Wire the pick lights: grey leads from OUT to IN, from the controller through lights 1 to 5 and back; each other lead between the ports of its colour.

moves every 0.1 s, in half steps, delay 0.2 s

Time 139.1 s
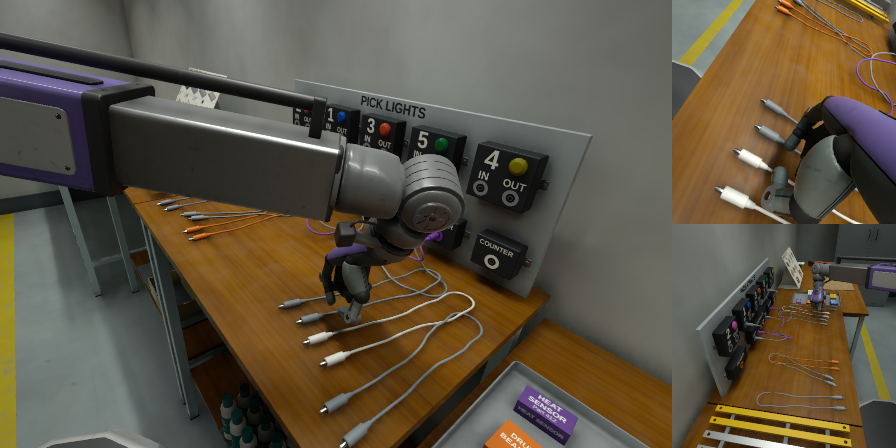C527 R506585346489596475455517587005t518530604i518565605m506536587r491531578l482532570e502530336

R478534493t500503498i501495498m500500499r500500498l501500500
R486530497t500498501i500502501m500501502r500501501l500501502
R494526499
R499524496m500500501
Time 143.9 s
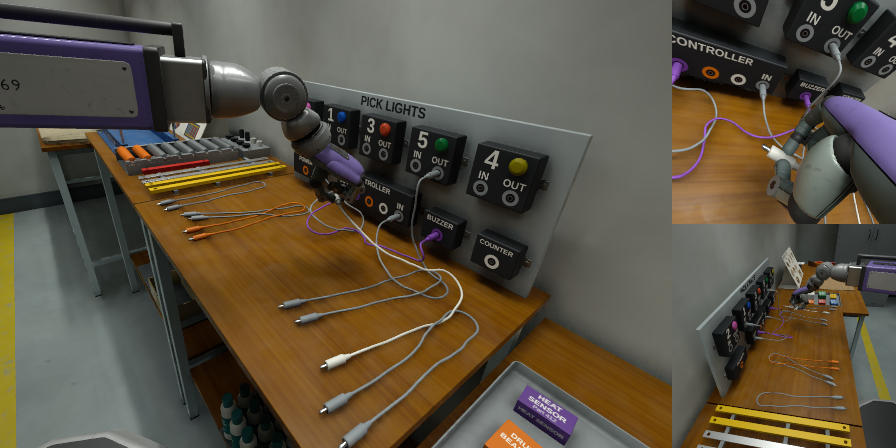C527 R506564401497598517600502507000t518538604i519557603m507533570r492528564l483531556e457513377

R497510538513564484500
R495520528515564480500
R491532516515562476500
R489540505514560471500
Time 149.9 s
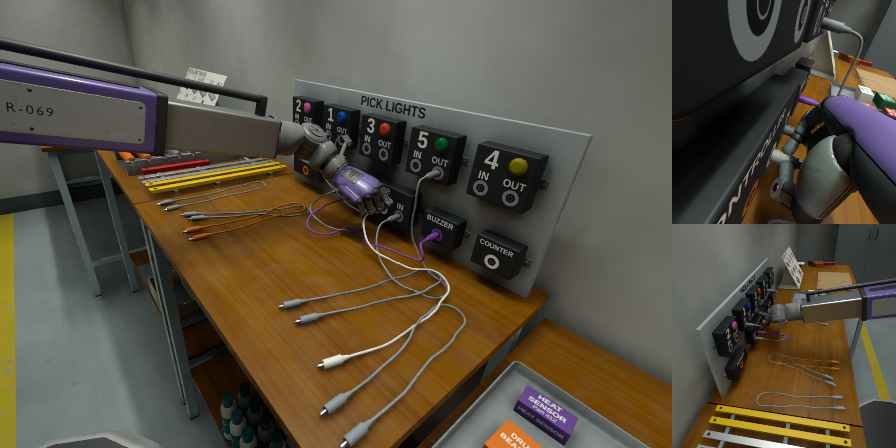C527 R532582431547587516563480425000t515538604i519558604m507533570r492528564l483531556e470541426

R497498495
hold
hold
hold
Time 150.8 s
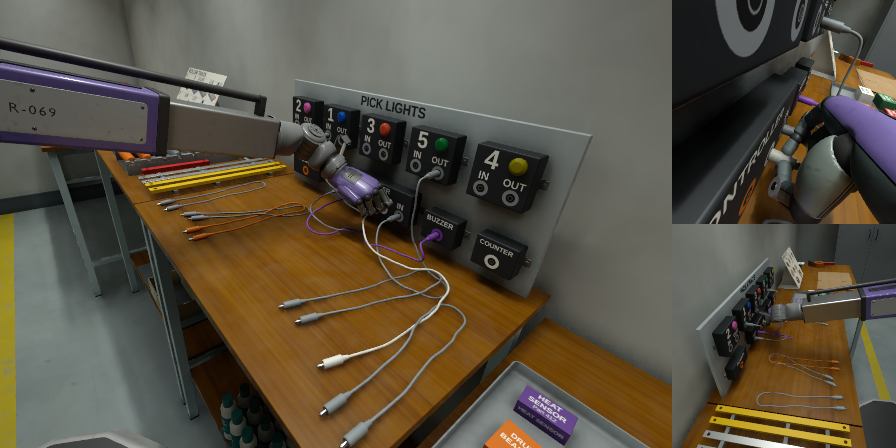C527 R531582431546587515563480425000t517538605i519557604m507533570r492528564l483531556e469541426

R499496498
R500498500t503521484i504482486
Rt501508495i501493496r500500499
Rt500499500i500501500r500500501l499500500
Rr499500500l500500499
Rt500499500i500501500r500500499l501500500
Rt500499500i500501500r500500499l501500500
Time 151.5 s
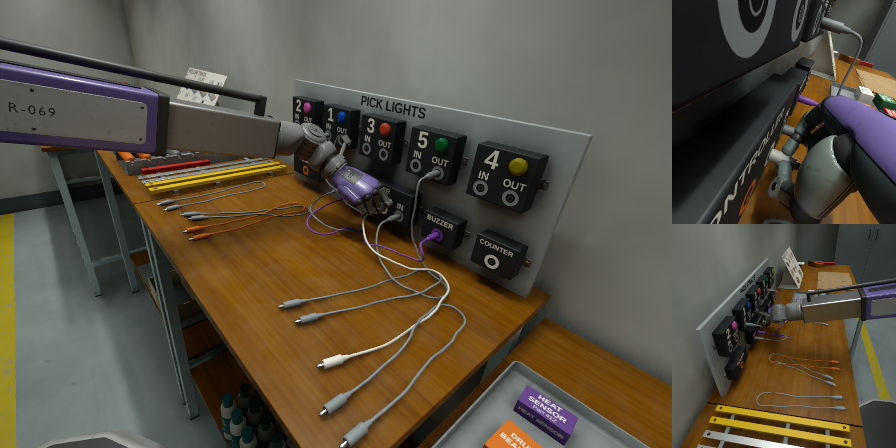C527 R531582431547587515563480425000t516537605i519559604m507533570r492528564l483531556e469541426

Rt500496500i499503501
Rt501492499i499507501m500500504r500500503l499500504
Rt501493500i499508501m500501505r499501506l499500508
Rt501497499i500505500m500502511l499500511
Ri500501500m500501506r499502509l500499508
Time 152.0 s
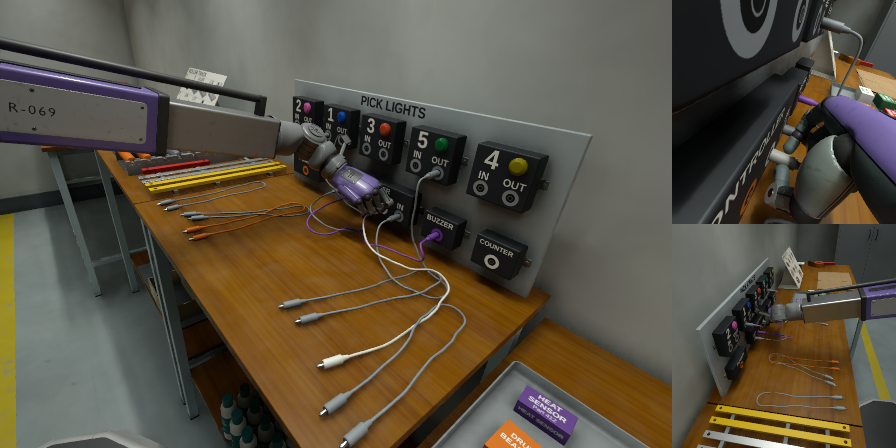C527 R531582431546587516563480425004t517530604i518565605m507533573r492528567l482531559e469541426

Ri500499500m500503509l500501507
R498496497m499502507r500502506l500502506
R487490487i500499500m500501506r500501503l500502504
R470484477m500501503
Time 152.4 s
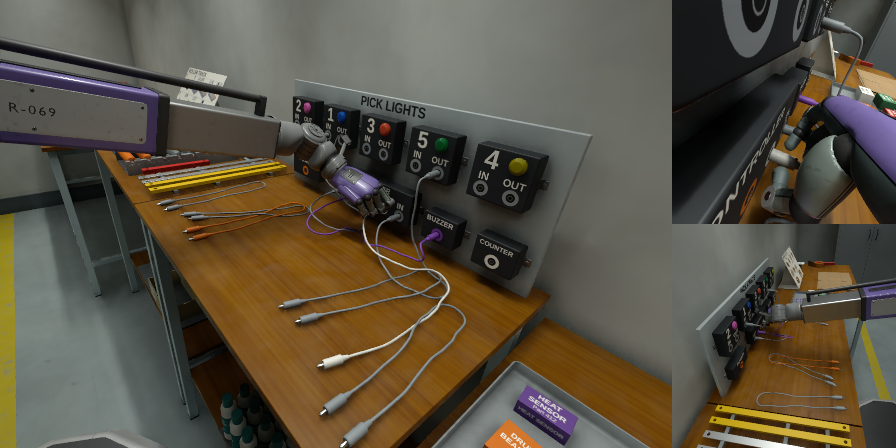C527 R531582431546587516563480425006t518530604i518566605m507535583r491531576l482531568e469541426

R449472460m500501502
R432462449
R417446438500498500500
R411438429499492503500
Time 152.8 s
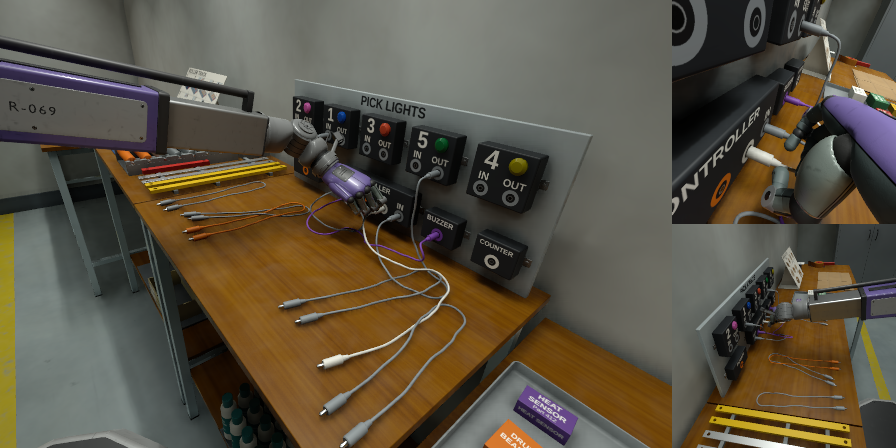C527 R523578425547587516563480425006t518530604i518566605m506536586r491531578l482532570e461537419

R433438429496476512500
R464444433494458523500
R493454432490446528500
R509464431487442528500
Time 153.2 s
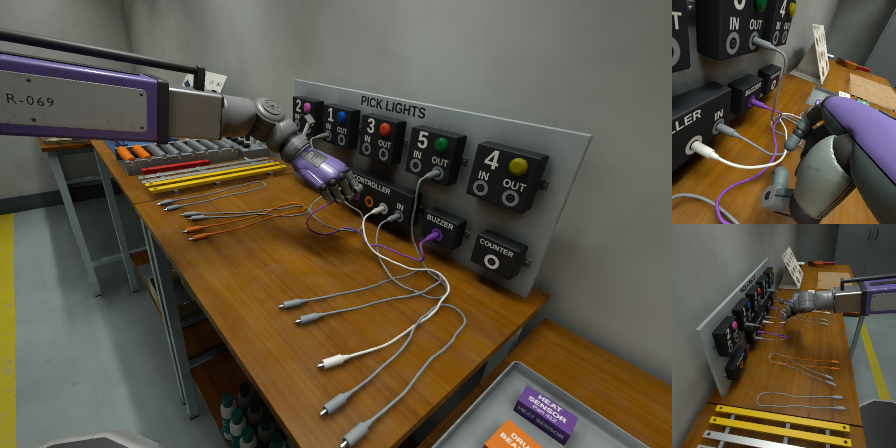C527 R510567412537591520575483436006t518530604i518566605m506536587r491531578l482532570e448524402

R514476428485440524500
R517488428486438522500
R515500429485436517500
R515508432485436513500
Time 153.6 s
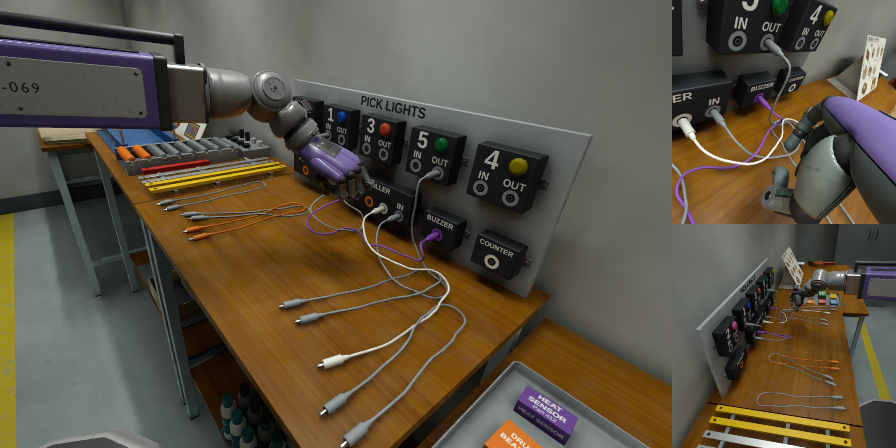C527 R511562399513597521595494471006t518530604i518566605m506536587r491531578l482532570e454515382

R511514434485436510500
R509520434484436508500
R505526436483436507500
R504530437483436504500
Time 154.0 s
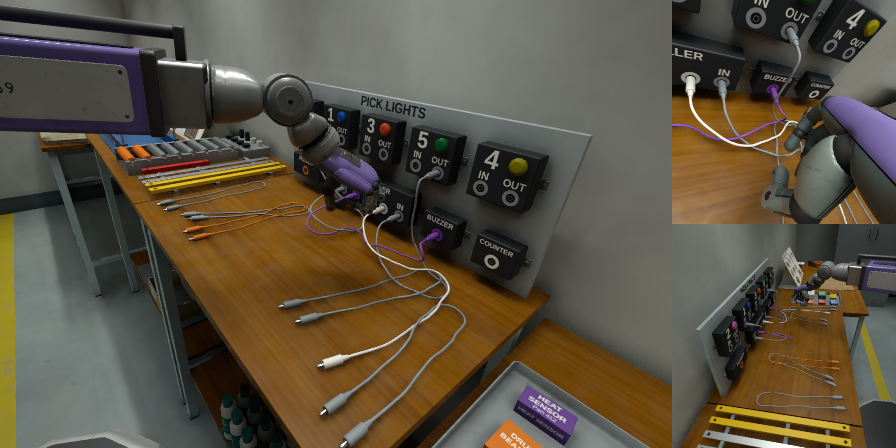C527 R513565386498599514599500513006t518530604i518566605m506536587r491531578l482532570e463515365

R501532437482436502500
R498536436483434500500
R495538436483434500500
R495538436483436497500
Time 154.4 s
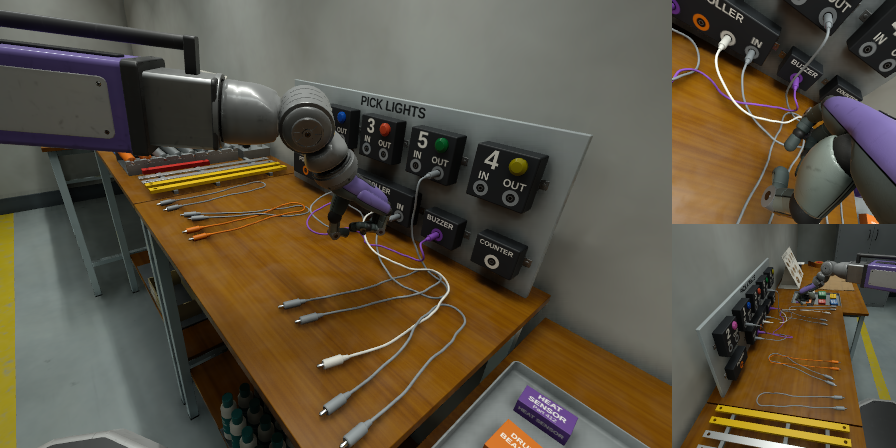C527 R513571373493600500585506552006t518530604i518566605m506536587r491531578l482532570e470518352

R495538436485436496500
R495538438487436495500
R493536440489434495500
R493532440491432497500
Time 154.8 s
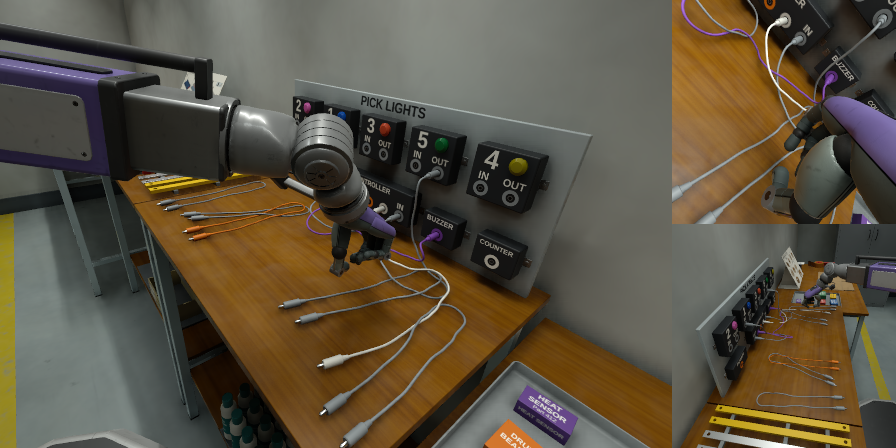C527 R513579361499599488556510582006t518530604i518566605m506536587r491531578l482532570e476523341

R495528443494434502500
R497522446494434506500
R500508454497436517500
R501496463496440527500
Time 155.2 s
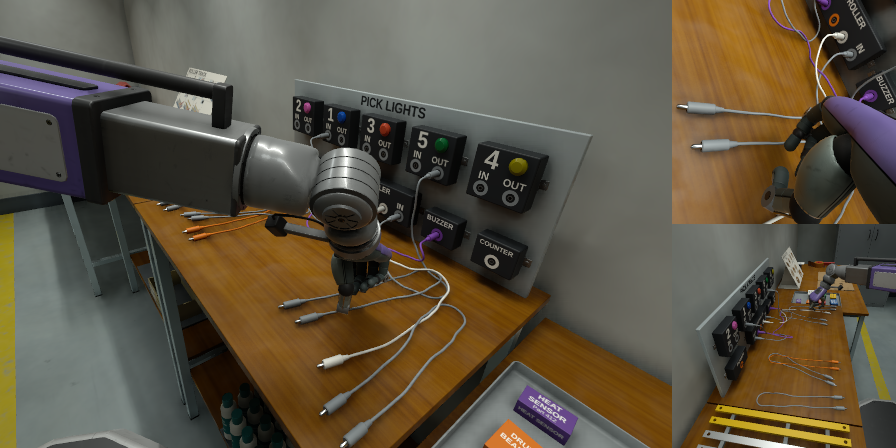C527 R512585349505599485515514598006t518530604i518566605m506536587r491531578l482532570e484528331

R505488468495446532500
R505486472492452532500
R505488472491460526500
R507492471491466518500
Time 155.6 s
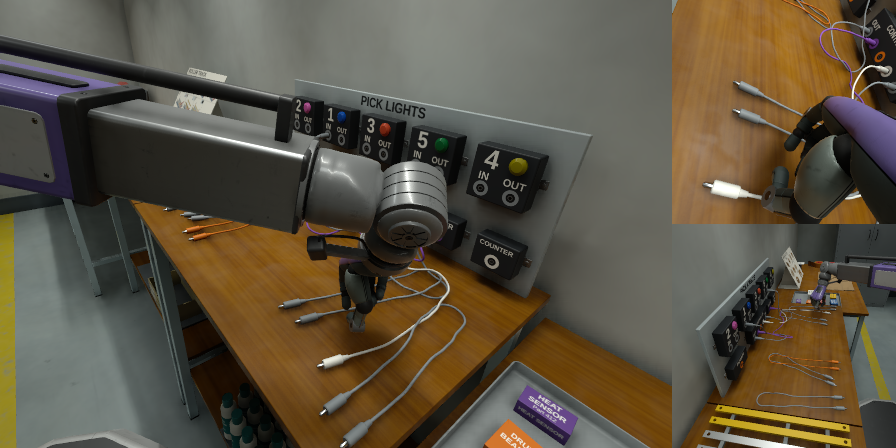C527 R512584343493598482476516596006t518530604i518566605m506536587r491531578l482532570e501527327

R506500467493478512500
R506504467
R502506477
R501502490
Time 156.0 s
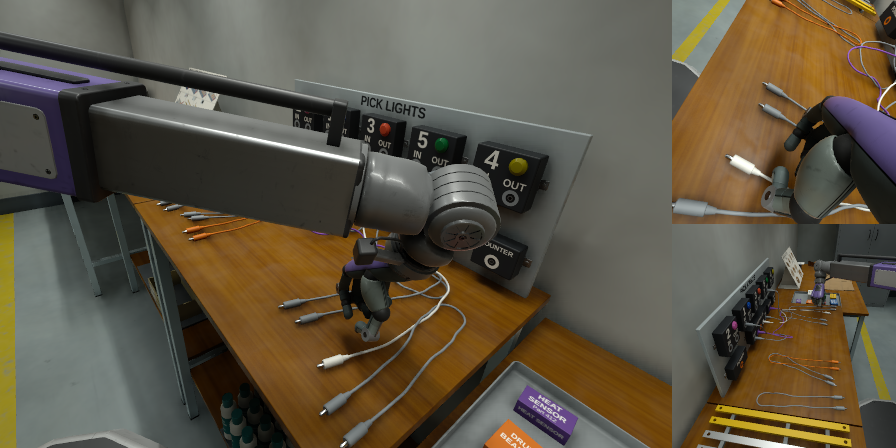C527 R513583336488597477459516590006t518530604i518566605m506536587r491531578l482532570e509528326

hold
hold
R498498501
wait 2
R498500504
hold
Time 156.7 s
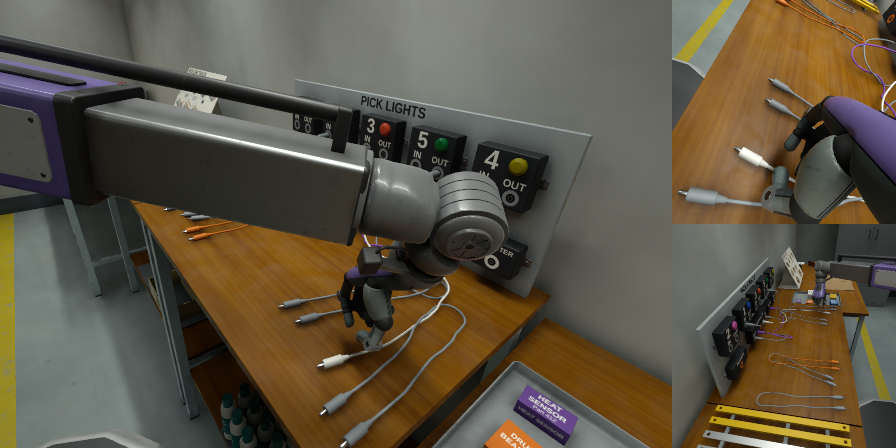C527 R513584335488596477459517590006t518530604i518566605m506536587r491531578l482532570e509529325

hold
R500498500
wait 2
R487510495t500502500
R476524490499502498500t500504499i500495498m500499499r500500499l501500500
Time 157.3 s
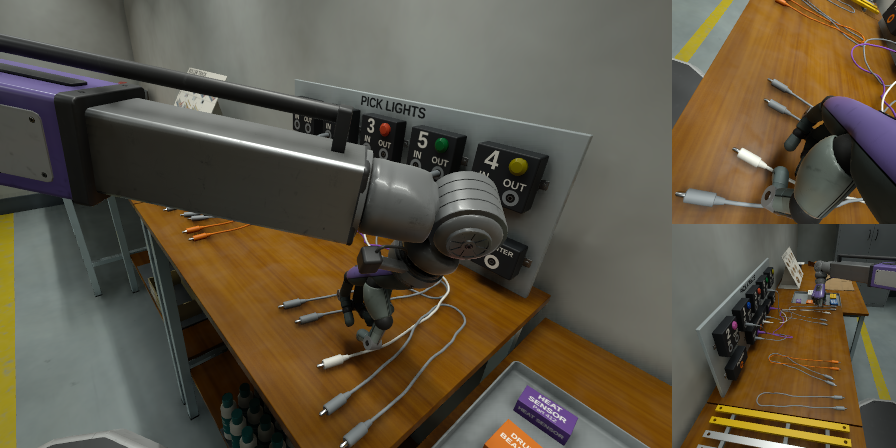C527 R513584335488596477459517590006t518530604i518566605m506536587r491531578l482532570e509529326

R468538485t500501500i500499500m500500501r499500500l500500501
R471542486497502499500t500502499i500497499m499500500r500500499
R479542490t500507497i501493496m500499497r500499496l501499498
R489536495t500500501i500499500m500501500r501500500l501500501
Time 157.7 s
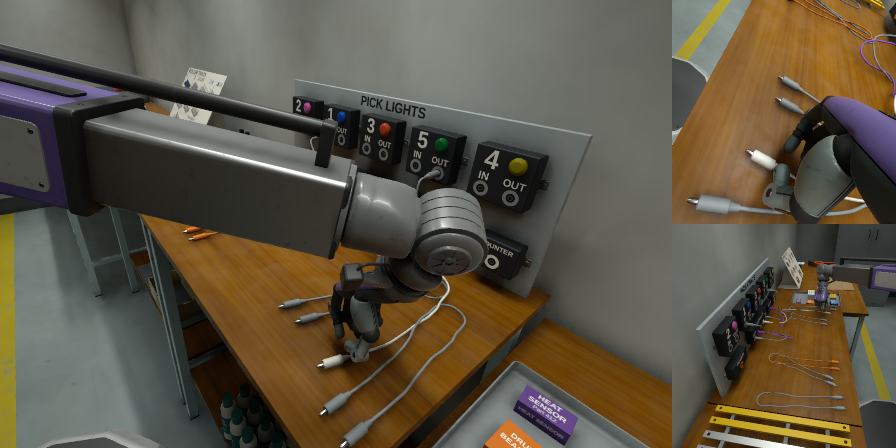C527 R509590333488596476460518590003t518532603i518563604m506536587r491531578l481532570e504534324

R496528498i500501501m500500501r500500501
R497524499m500501502l500501502
R498514501
Ri499502502
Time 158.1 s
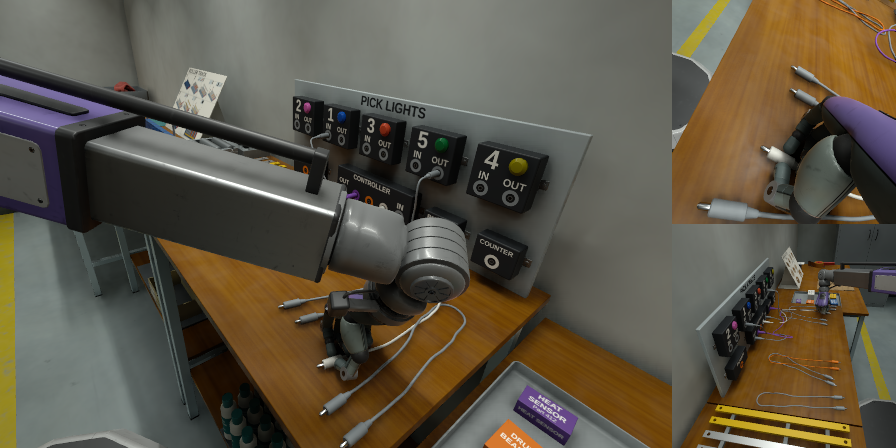C527 R507597333488596476461518590001t518533604i519561603m506536587r492531578l482532571e503539324

Ri499504503
Rt500504500i500499502
R501504497t500505500i500498502
Rt500505500
Rt500505497i500498500r500500499l501500500
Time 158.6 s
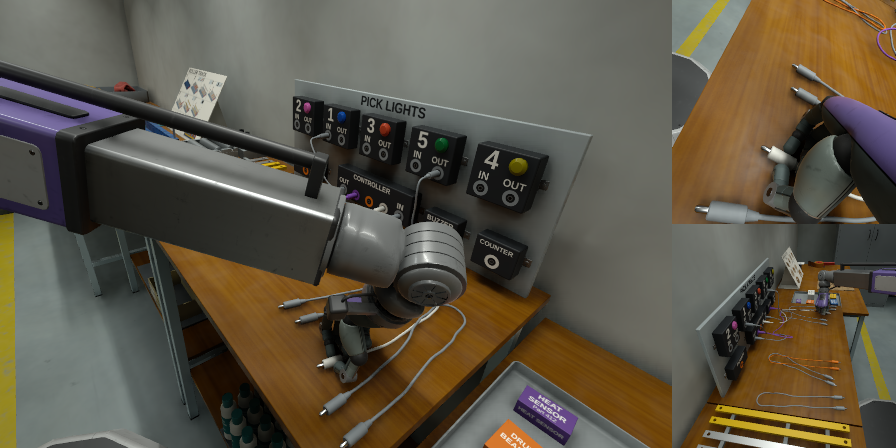C527 R507597333488596476461518590000t518534604i519558602m506536587r491531579l482532571e503539324

Rt502515490i502489493m500499496r500499496l501499497
Rt503524483i504481485m500498496l502499496
Rt504525482i505479484m500498496r500499496
Rt504526482i503479484m500498496r500499496l502500496
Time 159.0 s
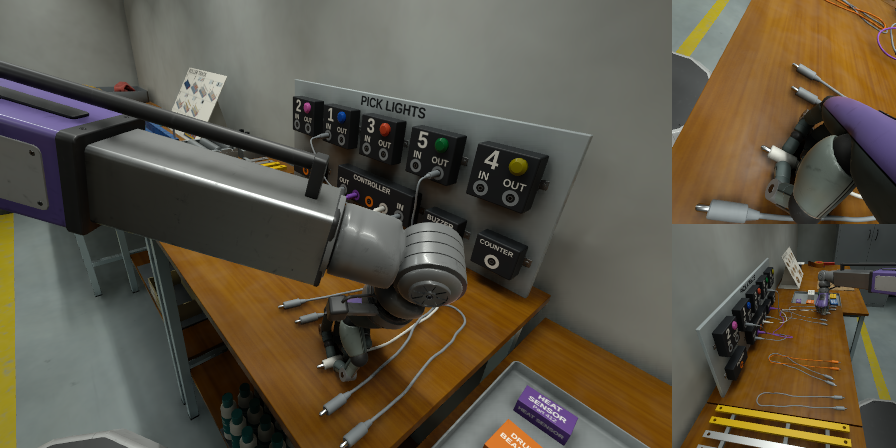C527 R507597333488596476461518590000t518536603i521557601m506536584r491531576l482531568e503540324

Rm500498496r500499496l502499496
Rm500499496r500499496
Rm500499496r500499496l501499496
Rm500499496r500499496
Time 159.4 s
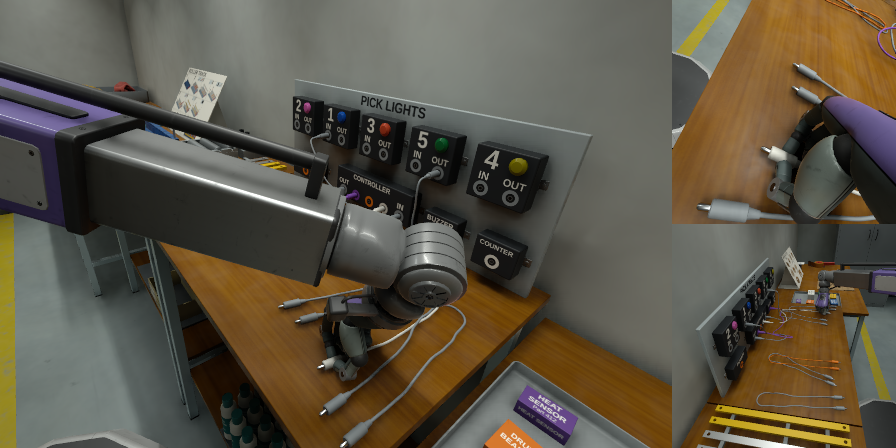C527 R507597332488596475461518590000t517537604i520557601m506533579r492529572l484530563e503539324

Rt505525480i505479483m500499496r500499496l500500497
Rm501499496r500499496l500500498
Rm501499496r500499496l500500498
R500500500
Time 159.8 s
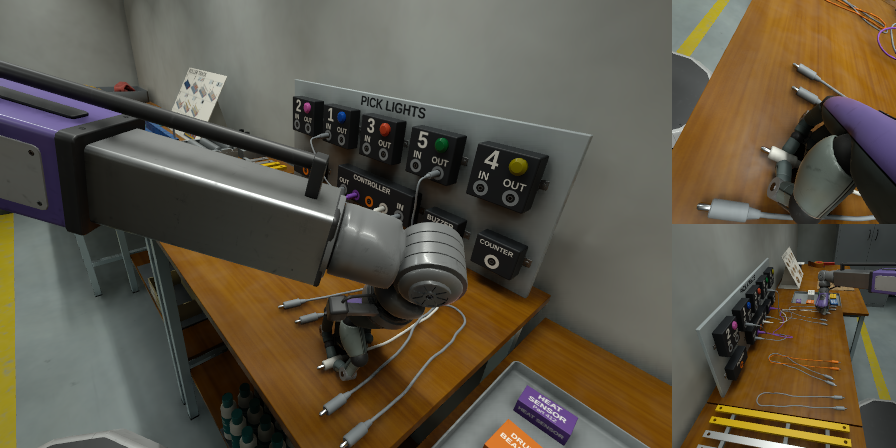C527 R507597332488596475461518590000t517537604i520557601m507532575r492528569l483530559e503539324

R501486502m500500497r500500497l500501499
R502470503502504499500
R508460504503516498500t504524481i505480485m500501498r500501497l500501499
R515464504506532494500t503521484i504483488m500500498r500500497l501501498
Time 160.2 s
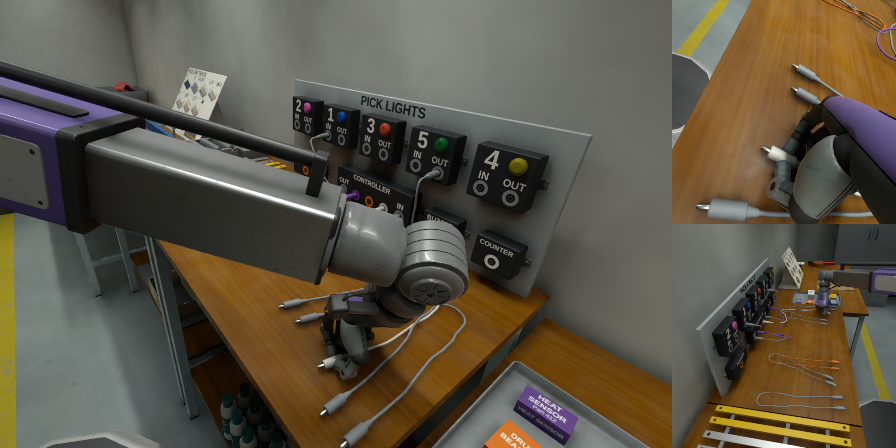C527 R508595333488596476461518590000t518537605i519557602m507532571r492528566l483531557e503537324

R527480508509548489500t503516488i503487492m500500497r500500496l501500498
R534492511510558486500t502512491i502490494
R537500516509562484500t503515489i503488492m500500499
R541502518508564487500t502518487i503485490m500500501r500501499l500500502
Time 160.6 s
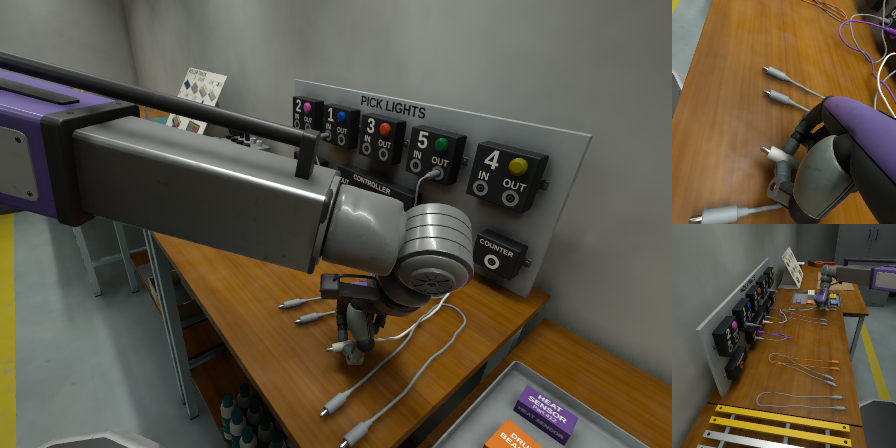C527 R512590335488598484488515598000t518537605i519557603m507532569r492528563l483531555e500533319

R542498520506566491500t503520485i504482487
R543494521507566496500t504523482i505481485r499501500
R543490524509568499500t504525480i505479483
R544488526510568501500t504526479i505479482
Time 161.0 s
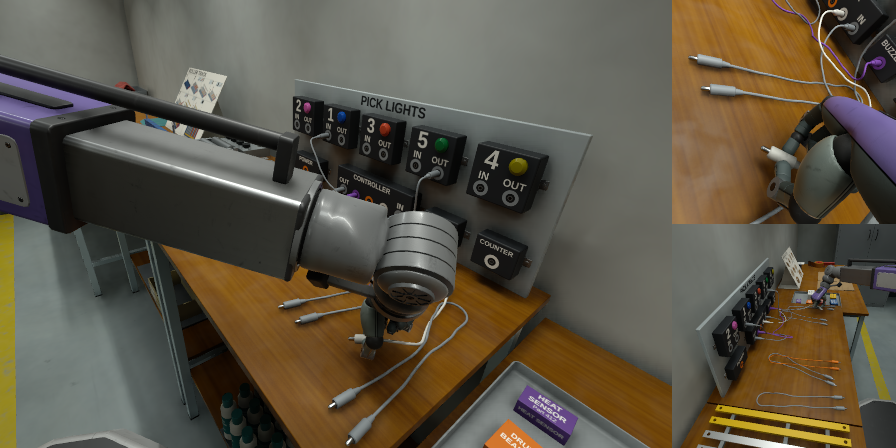C527 R520590338488599493531510594000t517537605i519557602m507532569r492529563l483531556e496534318

R542486527511568502500
R542486527511566502500r500500499
R541484525513566501500
R542484527513566501500
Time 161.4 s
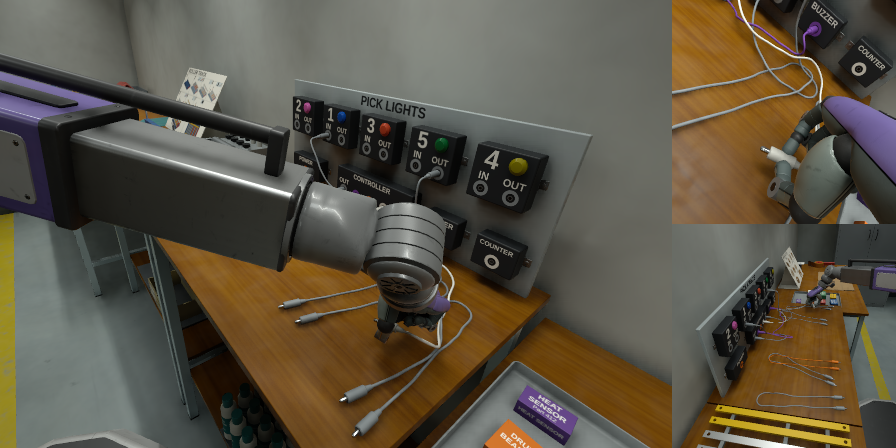C527 R529588344486599506569506572000t517537605i520557602m507532569r492529563l483531556e495533321

R541484528514566500500
R541486528513566498500
R540488531514566495500
R540490531513564494500
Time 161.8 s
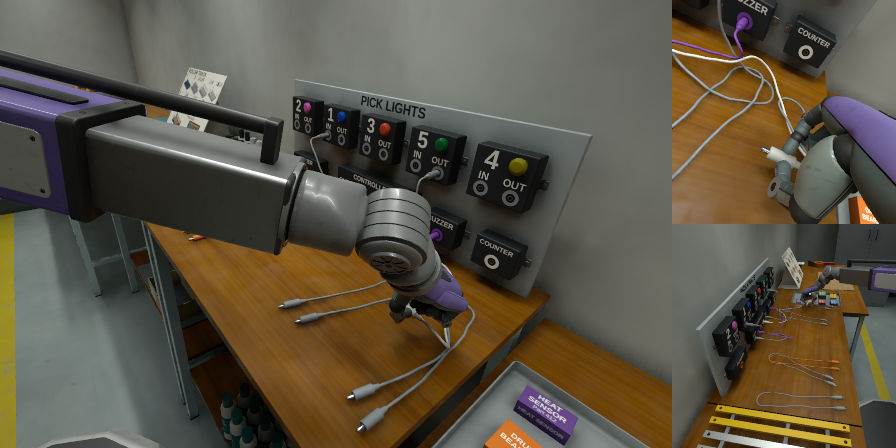C527 R537585349491598520593502536000t517537605i520557602m507532569r492529563l483531556e492532328

R540492531513564494500
R543492531512566492500
R543494536512566489500
R543494536511566488500
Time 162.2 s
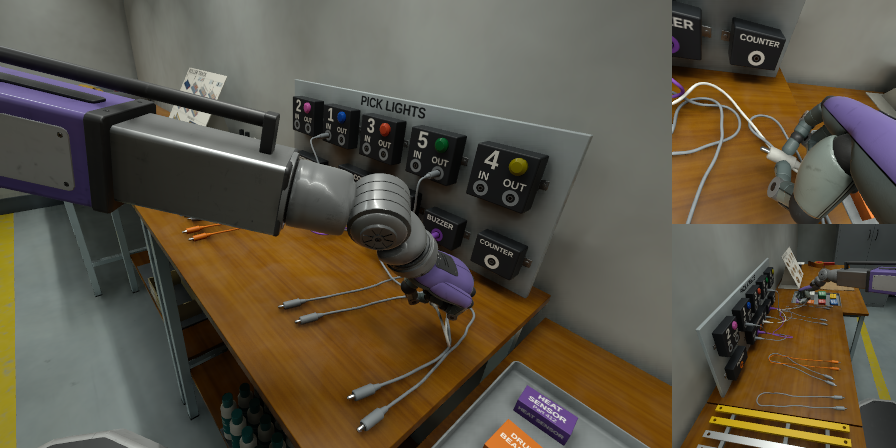C527 R546584355504595530600497494000t517537605i520557602m507532569r492529563l483531556e491533338

R546496539511566488500
R547496541511564488500
R548498542510560486500
R545498542508554487500
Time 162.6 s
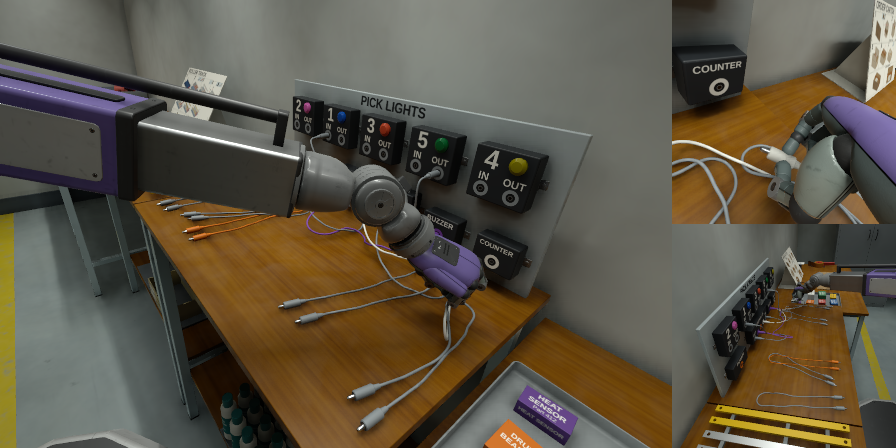C527 R555583363524592531588493452000t517537605i520557602m507532569r492529563l483531556e493535354

R542500537505546489500
R537500533503538491500t505526478
R533502528500524493500
R528502524
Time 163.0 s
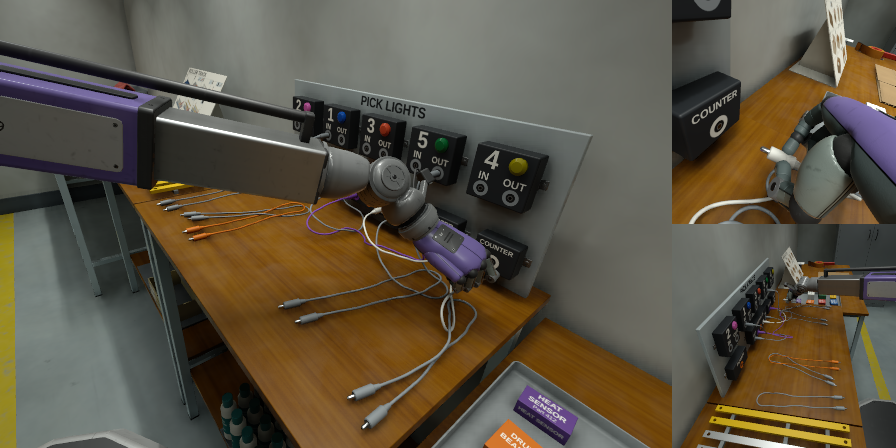C527 R564583370540588525568490427000t517537605i520557602m507532569r492529563l483531556e499538370

R517500515t504524480i504481485
Rt504520484i504484488l501500500
R500498500502500499500t503516488i502487492m500500499r500500498l501500499
R499498498t503513491i502491495
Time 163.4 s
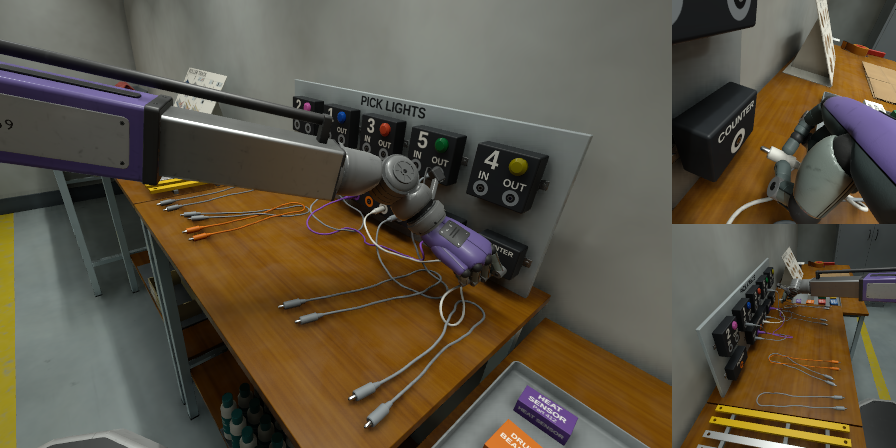C527 R568583373542588522564489424000t518537605i519557602m507532569r492529563l483531556e503539374

Rr500500499l501500500
Ri501489493l501500501
hold
Rm500501501l500500502
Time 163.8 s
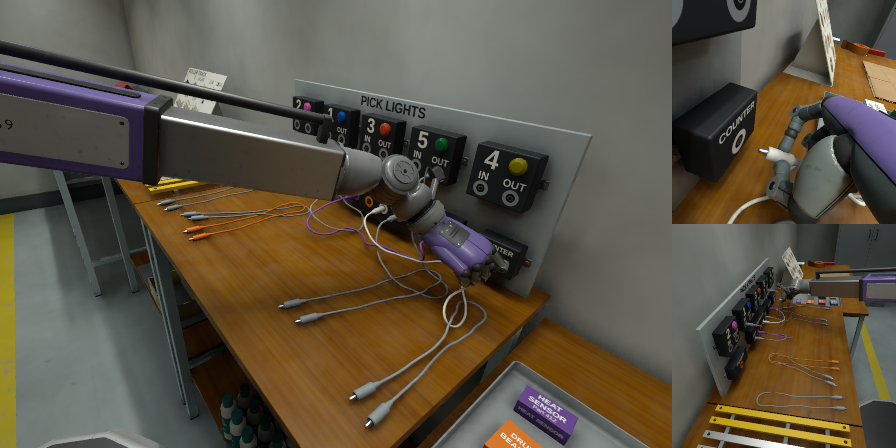C527 R568583373543588523564489424000t518537605i523557603m507532569r492528563l483531555e503539374

hold
R501500502498500501500
R511504509498500504500
R518506517498498504500
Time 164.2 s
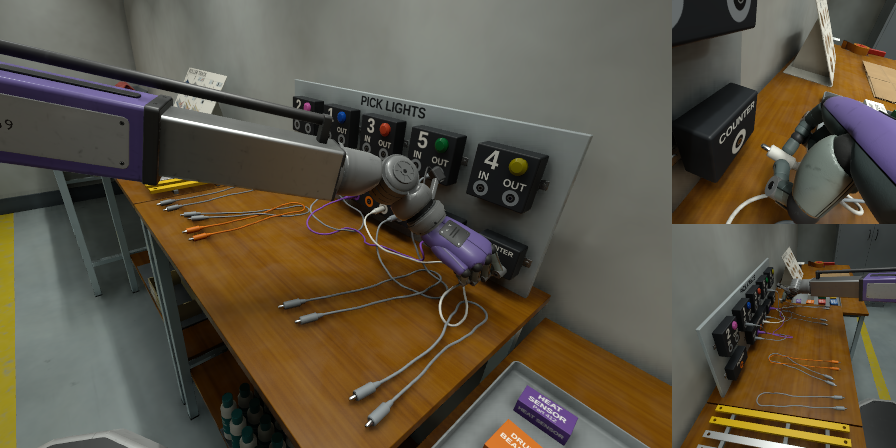C527 R568583373542588523564489424000t519537604i519558603m507533570r492529563l483531556e503539374

R520504518
R515502514t501512492l501500501
R511498509
R508498504
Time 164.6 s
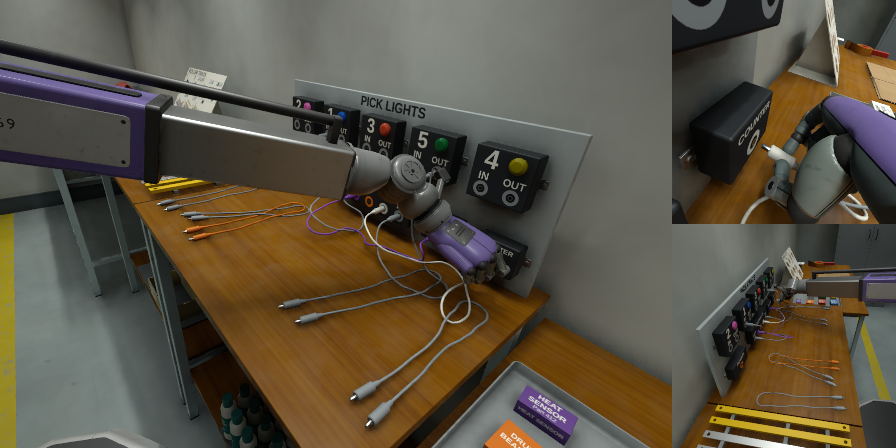C527 R572584376541589522565489424000t519537604i519558603m507533570r492529563l483531556e507540377

R507496503
R505494504
R504490507t501513492i503488492
R506490508t502516490i503486490
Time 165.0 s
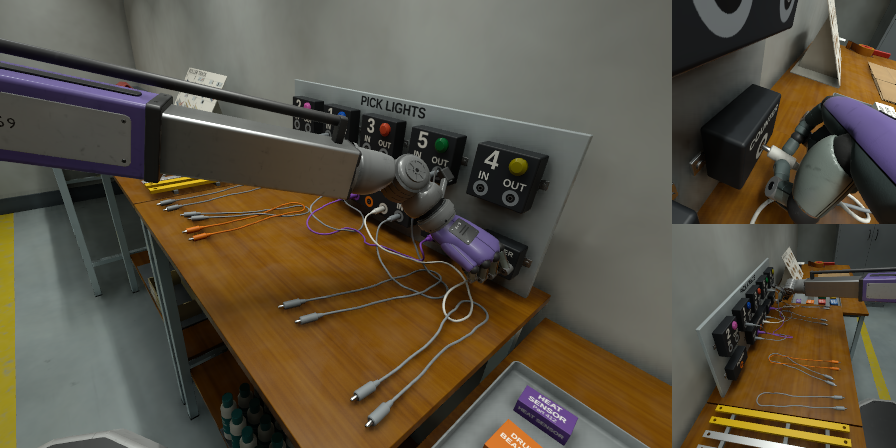C527 R573584377541589522565489424000t519537604i519558603m507533570r492529563l483531556e509540378

R506490508t503519488i504483487
R508494512t504521486i505481485
R511496517t505523483i505480483
R513500520t506525480i506479481
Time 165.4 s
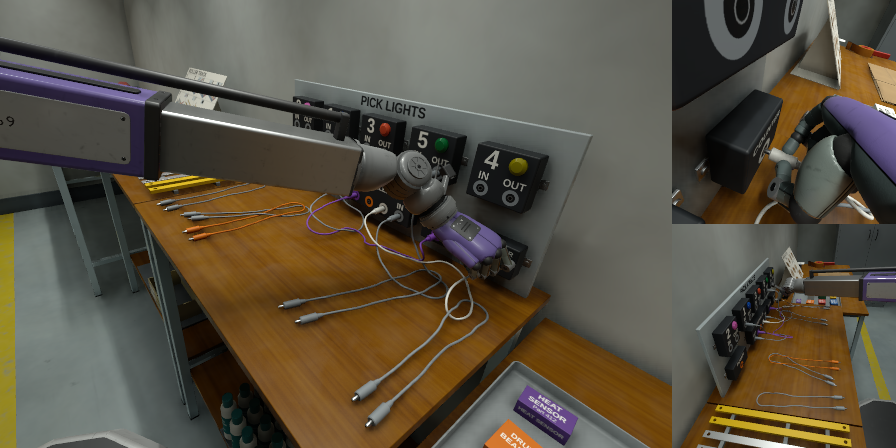C527 R574583378541589522564489424000t517537604i519557602m507533570r492529563l483531556e509539379

R512500521
R511500519t505525480i505479482
R507500514
hold
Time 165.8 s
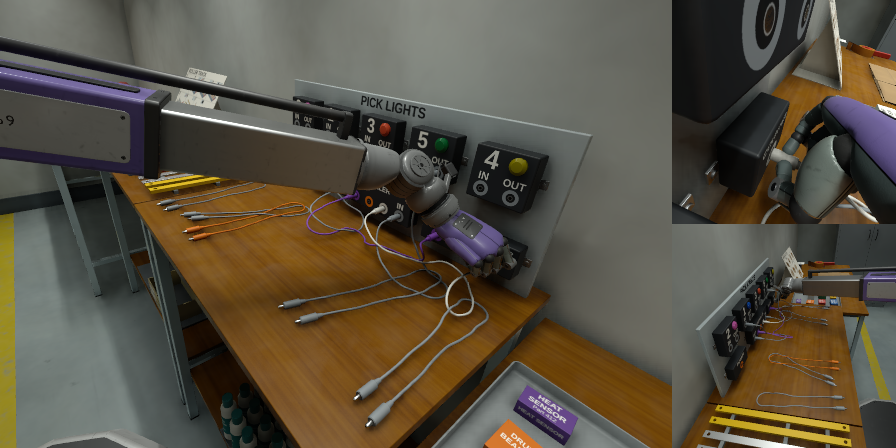C527 R575583379541589522564489424000t516538604i519557602m507533570r492529563l483531556e511539380

hold
R502500506
R497498499
R498498497
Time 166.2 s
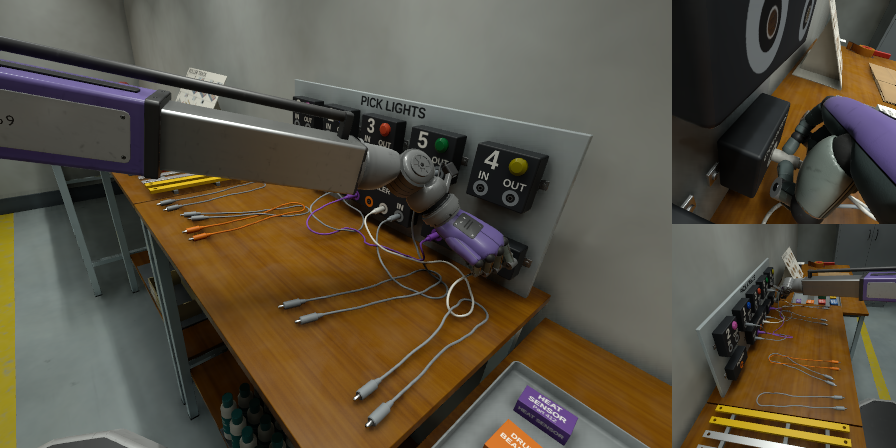C527 R575583379541588522564489424000t515538604i519558603m507533570r492529563l483531556e511539380

R496498498
hold
R497498499
hold
hold
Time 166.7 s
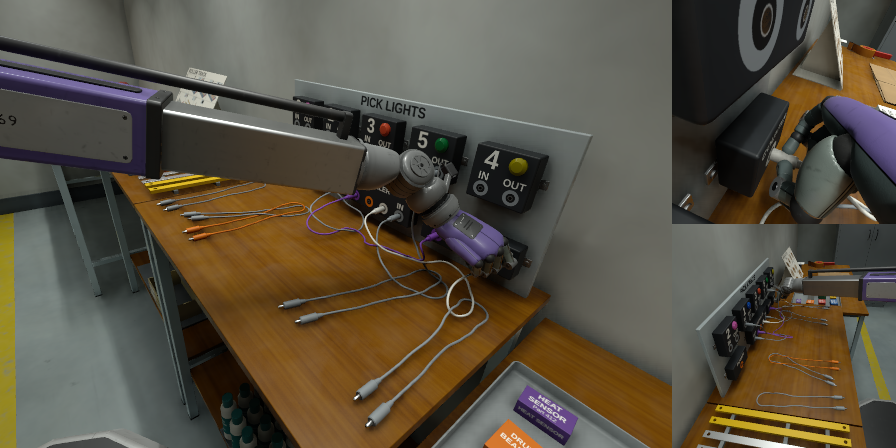C527 R575583379541589522565489424000t516538604i519557603m507533570r492529563l483531556e510538380

R498498501
R501498504t504520485i504483487
Rt501507495i501494496r499500500
Rt500499500i500501500r500500501l500501500
R499500503500500500500r500500499l500500499
Rt500499500r500500499l501500500
Rt500499500i500500501l500499500
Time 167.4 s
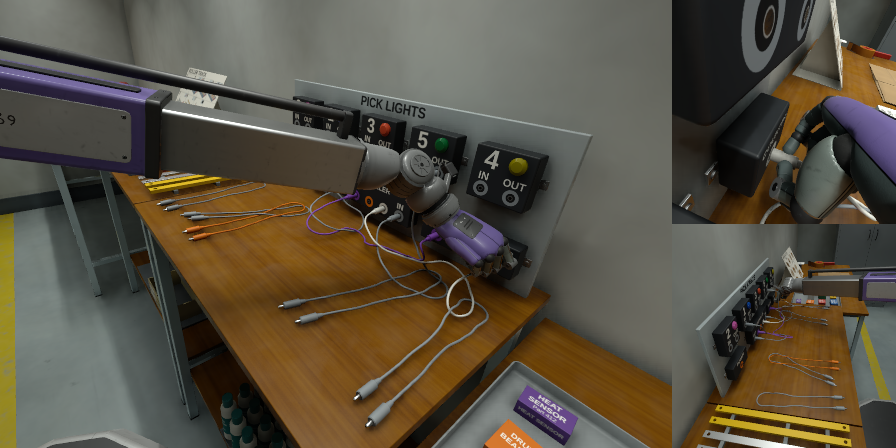C527 R575583379541589522565489424000t516537604i519559603m507533570r492529564l483531556e510538380

Rt501496500i500502501l500500501
Rt501492501i499506501m500500505r500500503l500500502
Rt502493500i499507502m499501510r499501506l500500508
Rt501497500i498506502m499501511l501499508
Rt501500499i500501501m499502510r499502510l500500506
